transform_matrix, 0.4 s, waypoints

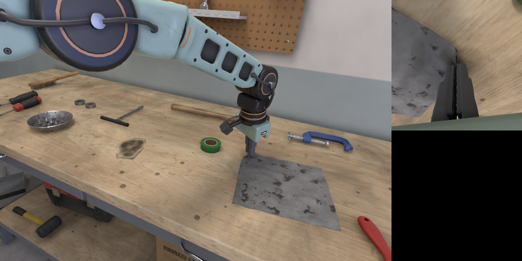R 789 267 6, 15 6 -99, -16 99 3, 1. Camera 441 -188 369, 32 82 -47, 94 -33 5
matrix: -0.976 -0.156 0.154 0.789 -0.149 0.987 0.056 0.267 -0.161 0.032 -0.987 0.006; gripper: 0.001

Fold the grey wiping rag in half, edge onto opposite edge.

matrix: -0.986 -0.103 0.134 0.789 -0.098 0.994 0.042 0.256 -0.138 0.029 -0.990 0.013; gripper: 0.000
